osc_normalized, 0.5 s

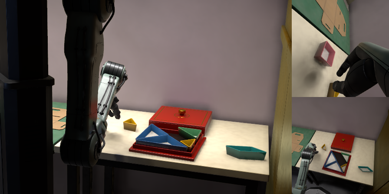R 334 333 87, 54 15 -83, -21 98 3, 5, tips 19 39 148, 21 73 150, 7 52 90, -13 48 79. Base. Camera -432 -1163 609, 50 83 -26, 86 -51 4

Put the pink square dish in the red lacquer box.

[-0.329, 0.545, -0.107, 0.035, -0.094, 0.242, 0.92, 0.000, 0.000, 0.000, 0.000, 0.000, 0.000, 0.000, 0.000, 0.000, 0.000, 0.000, 0.000, 0.000, 0.000, 0.000]
